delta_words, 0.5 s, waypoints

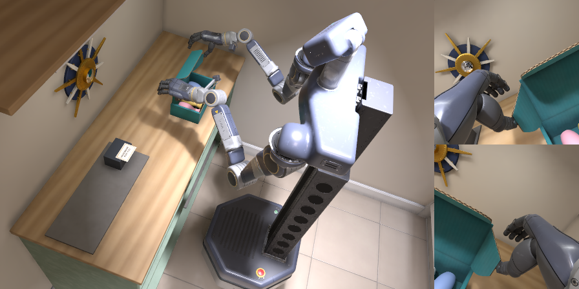R 58 1063 1363, -54 84 -5, -82 -51 25, 54, tips 14 12 124, 21 81 126, 4 81 126, -12 82 122, -28 84 109. L -37 1064 1076, -41 84 36, 81 51 -28, 55, tips 14 -11 125, 21 -81 125, 4 -82 125, -12 -82 122, -27 -84 109. Base. Camera 1234, 11 78 61, 99 -14 0

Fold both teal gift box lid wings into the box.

R right 7 down 3 near 33 ccw 6 tipright 1 close 1t505500501i500500500m500500500r500500500l500500500 L right 25 down 4 away 22 cw 6 close 1t505499500i500500500m500500500r500500500l500500500 B500500500
